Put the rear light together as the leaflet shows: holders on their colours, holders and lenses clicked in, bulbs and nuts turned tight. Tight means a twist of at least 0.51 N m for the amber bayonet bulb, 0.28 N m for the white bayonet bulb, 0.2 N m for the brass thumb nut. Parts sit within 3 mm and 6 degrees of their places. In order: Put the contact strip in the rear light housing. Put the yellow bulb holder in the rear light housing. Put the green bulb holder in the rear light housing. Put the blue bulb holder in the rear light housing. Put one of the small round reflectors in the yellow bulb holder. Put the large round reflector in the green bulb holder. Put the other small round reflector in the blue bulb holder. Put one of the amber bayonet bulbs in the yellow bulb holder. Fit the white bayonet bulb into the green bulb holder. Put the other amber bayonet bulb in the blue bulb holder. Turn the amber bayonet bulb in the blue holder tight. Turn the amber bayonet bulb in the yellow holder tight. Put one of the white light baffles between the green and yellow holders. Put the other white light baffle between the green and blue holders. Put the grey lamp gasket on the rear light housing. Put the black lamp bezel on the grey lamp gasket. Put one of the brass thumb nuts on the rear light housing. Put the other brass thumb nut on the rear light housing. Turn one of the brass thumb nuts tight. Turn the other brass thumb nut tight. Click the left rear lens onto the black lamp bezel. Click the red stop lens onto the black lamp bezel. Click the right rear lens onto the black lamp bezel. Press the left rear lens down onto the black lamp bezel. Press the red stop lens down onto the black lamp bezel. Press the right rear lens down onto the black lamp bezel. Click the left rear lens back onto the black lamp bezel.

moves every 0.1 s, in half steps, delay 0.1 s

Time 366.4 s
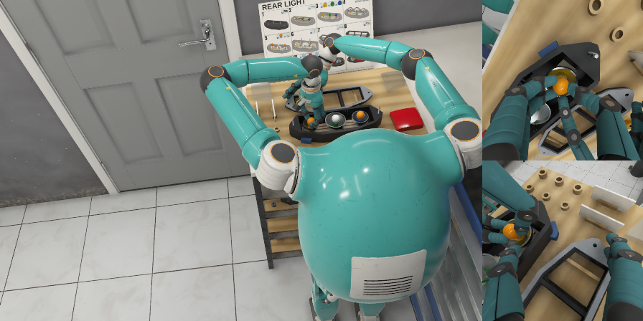C552 R522786533450574456437502577126t500425645i512574647m488574647e605730509 L527782513500600501433499574012t500514644i512485646m488486646e456712491

R490522496 L497518500
Rt500507503 L497520500
R490518493t500509503 L499522501
hold
hold
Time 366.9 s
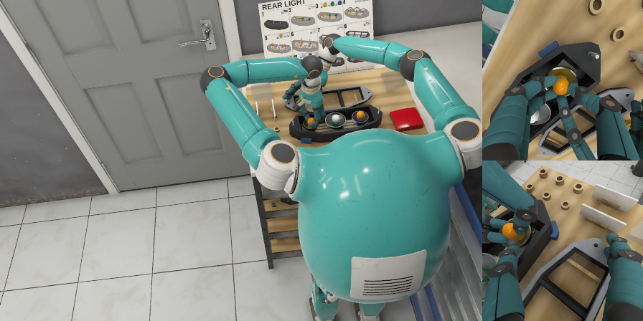C552 R522787533450574455436503577126t500423645i512574647m488574647e604731509 L527783513500600501433499574012t500514643i512485645m488486645e456712491

Rt500509504
Rt500510504
hold
R489520495 L499524501
Rt500511504
L499526501
R487522496
hold
Rt500511504
hold
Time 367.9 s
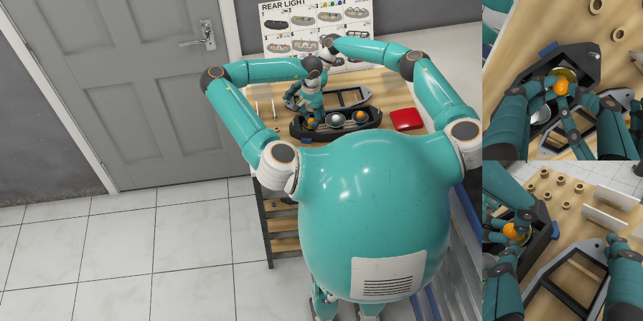C552 R522787533451574454436504576126t500424645i512574647m488574647e603731509 L527783513500600501433499574012t500514643i512485645m488486645e456712492

Rt500512504
L499526501500502500500
L499526501500512500500
R486520498 L499526501499524501500
Rt500513505 L499526501499532501500
R484520499 L499526501499534499500
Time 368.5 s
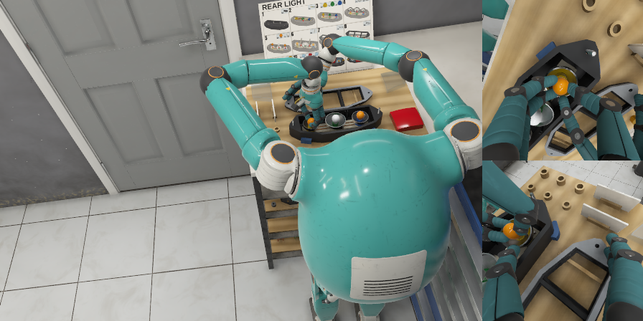C552 R522787533451574454435504576126t500423645i512574647m488574647e603731509 L527783513500600502442499582012t500514643i512485645m488486645e456712492

L499526501499534499500
R484520499t500515505 L499526501499534501500
L499526501499534501500
Rt500516506 L497524500500534500500
Rt500517506 L497524500500534500500
